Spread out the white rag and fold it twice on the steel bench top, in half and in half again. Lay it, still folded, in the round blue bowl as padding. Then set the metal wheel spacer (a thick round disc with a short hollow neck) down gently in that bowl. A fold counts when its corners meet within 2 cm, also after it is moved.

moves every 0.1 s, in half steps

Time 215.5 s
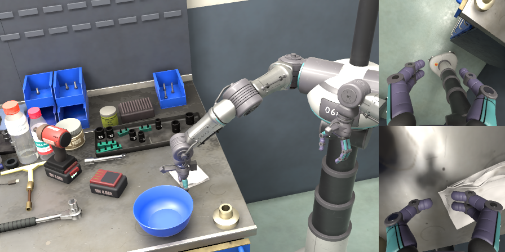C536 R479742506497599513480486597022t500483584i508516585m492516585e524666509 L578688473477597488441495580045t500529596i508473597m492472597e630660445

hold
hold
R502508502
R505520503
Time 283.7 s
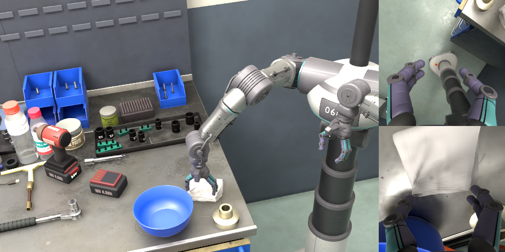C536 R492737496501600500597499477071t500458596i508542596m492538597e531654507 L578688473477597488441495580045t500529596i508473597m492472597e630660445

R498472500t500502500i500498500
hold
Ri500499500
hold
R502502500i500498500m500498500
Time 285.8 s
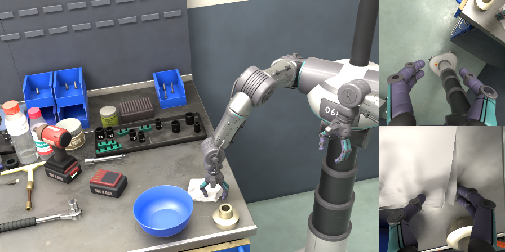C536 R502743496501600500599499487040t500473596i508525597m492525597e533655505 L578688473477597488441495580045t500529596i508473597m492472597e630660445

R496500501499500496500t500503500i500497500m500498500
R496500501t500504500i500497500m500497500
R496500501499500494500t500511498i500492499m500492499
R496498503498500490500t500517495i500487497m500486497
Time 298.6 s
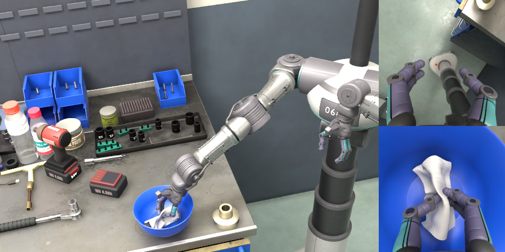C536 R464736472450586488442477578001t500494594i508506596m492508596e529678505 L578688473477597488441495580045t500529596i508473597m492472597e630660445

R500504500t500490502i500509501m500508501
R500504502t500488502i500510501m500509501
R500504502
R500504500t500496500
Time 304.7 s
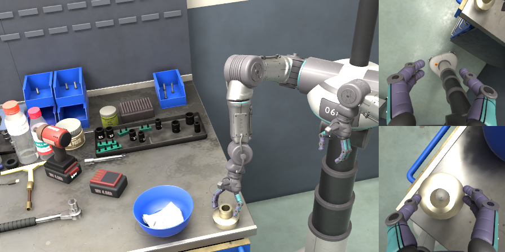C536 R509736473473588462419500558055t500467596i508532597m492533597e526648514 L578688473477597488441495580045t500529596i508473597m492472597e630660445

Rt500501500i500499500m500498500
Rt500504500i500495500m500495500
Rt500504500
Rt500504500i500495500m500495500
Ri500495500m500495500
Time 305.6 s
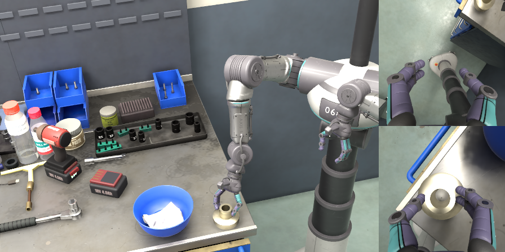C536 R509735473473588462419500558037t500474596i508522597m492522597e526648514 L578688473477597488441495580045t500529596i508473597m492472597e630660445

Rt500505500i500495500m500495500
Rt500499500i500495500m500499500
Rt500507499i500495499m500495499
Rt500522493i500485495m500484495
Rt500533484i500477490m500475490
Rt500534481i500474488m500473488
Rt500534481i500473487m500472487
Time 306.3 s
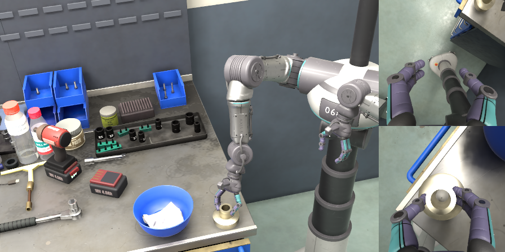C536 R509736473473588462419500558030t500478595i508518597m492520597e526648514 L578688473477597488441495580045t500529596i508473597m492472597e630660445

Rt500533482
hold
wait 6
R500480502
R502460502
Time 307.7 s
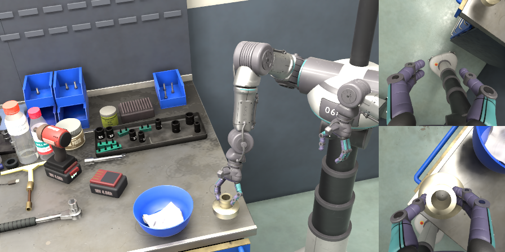C536 R509725473473588462419500558030t500478595i508518597m492520597e532639515 L578688473477597488441495580045t500529596i508473597m492472597e630660445

hold
hold
hold
hold
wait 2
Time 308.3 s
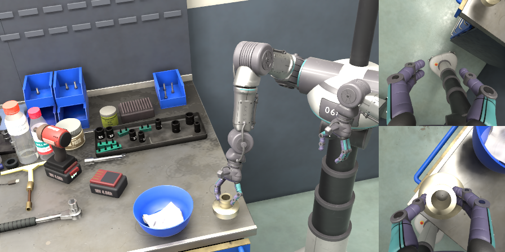C536 R509725473473588462419500558030t500478595i508518597m492520597e532639515 L578688473477597488441495580045t500529596i508473597m492472597e630660445

R500462500
R492430499
R464430500500506500500
R433452498500512500500
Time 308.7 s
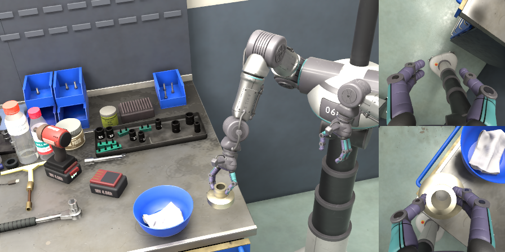C536 R504714473472588463420500560030t500478595i508518597m492520597e540633515 L578688473477597488441495580045t500529596i508473597m492472597e630660445

R411474498500516500500
R398490498500520500500
R396496498500520500500
R396500498500520500500
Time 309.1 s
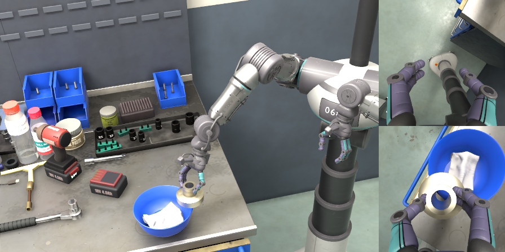C536 R485712473468589467428500570030t500478595i508518597m492520597e537641510 L578688473477597488441495580045t500529596i508473597m492472597e630660445

R398504498498520500500
R406512497498518502500
R437532500500510502500
R472550500500504502500
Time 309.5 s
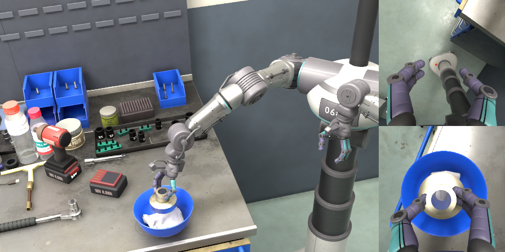C536 R465718473464589471438500578030t500478595i508518597m492520597e528657508 L577688473477597488441495580045t500529596i508473597m492472597e630660445

R492558499
R500558498
R502544500
R500526500
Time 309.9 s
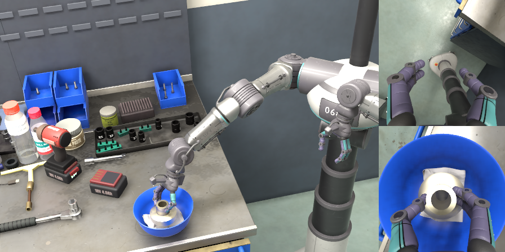C536 R465729473463588471438499578030t500478595i508518597m492520597e525666508 L577688473477597488441495580045t500529596i508473597m492472597e630660445

R500516500
R502514500
R502512502
R500512502
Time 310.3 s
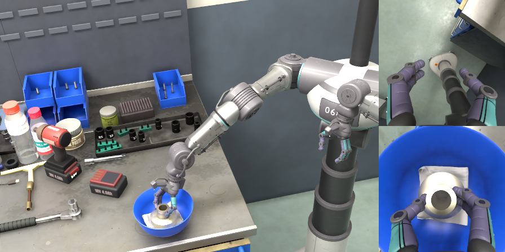C536 R465732473463588471438499578030t500478595i508518597m492520597e525669508 L578688473477597488441495580045t500529596i508473597m492472597e630660445

hold
hold
hold
R500506500t500526489i500479492m500477492
Rt500510498i500492498m500492498
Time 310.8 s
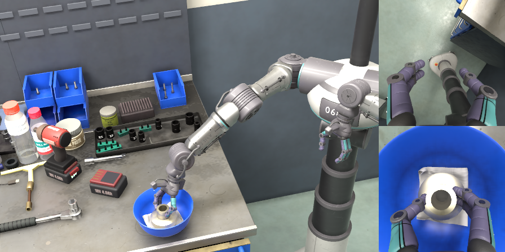C536 R465733473463588471438499578030t500478595i508518597m492520597e524670509 L578688473477597488441495580045t500529596i508473597m492472597e630660445

Rt500499500i500500501m500500501
Ri500501500m500501500
R502504502
Rt500501500i500501500m500501500
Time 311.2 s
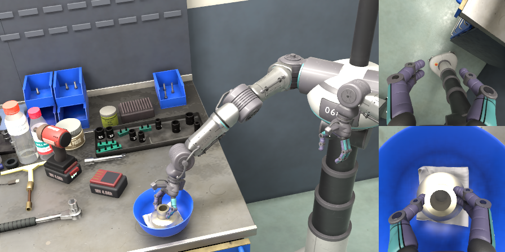C536 R465733473463588471438499578034t500475595i508520597m492521597e525670509 L578688473477597488441495580045t500529596i508473597m492472597e630660445

Rt500498500i500503500m500503500
Rt500494500i500509500m500507500
Rt500491500i500510500m500508500
Rt500494501i500507500
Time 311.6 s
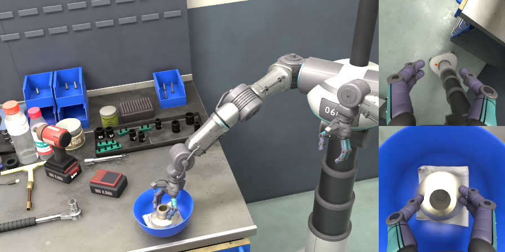C536 R465734473463588471438499578046t500470596i508527597m492527597e525670509 L578688473477597488441495580045t500529596i508473597m492472597e630660445

Rt500499501
Rt500501500
hold
R500498500
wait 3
R500498500
hold
hold
R500494502
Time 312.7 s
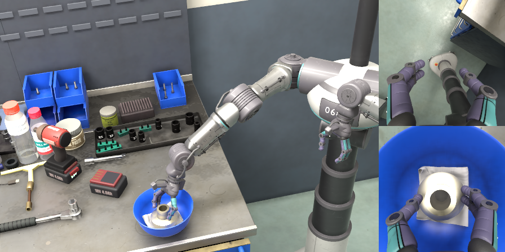C536 R465733473463588471438499578050t500469596i508530597m492530597e525670509 L578688473477597488441495580045t500529596i508473597m492472597e630660445

R507476505
R514454510
R516444514
R516442514
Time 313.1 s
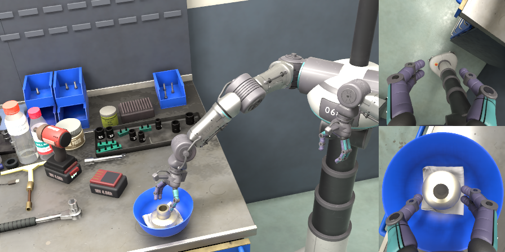C536 R467725475463588471438500578050t500469596i508530597m492530597e527660508 L578688473477597488441495580045t500529596i508473597m492472597e630660445

R516438514
R516430514
R519424515
R519426515
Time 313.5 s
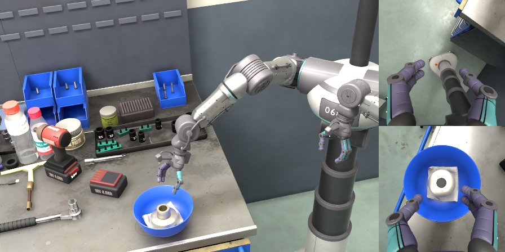C536 R471710477463588471438500578050t500469596i508530597m492530597e532647509 L578688473477597488441495580045t500529596i508473597m492472597e630660445

R512454510
R505484503
hold
hold
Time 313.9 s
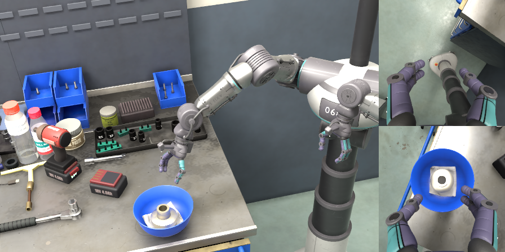C536 R472704479463588471438500578050t500469596i508530597m492530597e535643510 L578688473477597488441495580045t500529596i508473597m492472597e630660445

hold
hold
hold
hold
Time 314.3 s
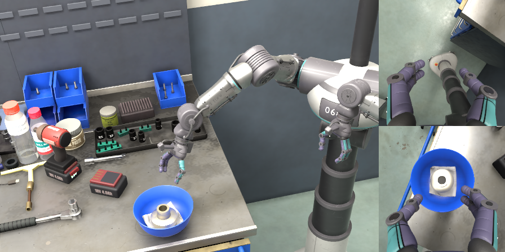C536 R472705479463588471438500578050t500469596i508530597m492530597e535643510 L578688473477597488441495580045t500529596i508473597m492472597e630660445

hold
hold
hold
hold
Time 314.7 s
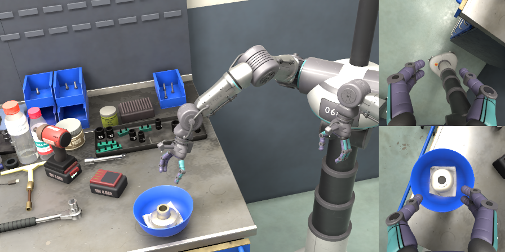C536 R472705479463588471438500578050t500469596i508530597m492530597e535643510 L578688473477597488441495580045t500529596i508473597m492472597e630660445

done
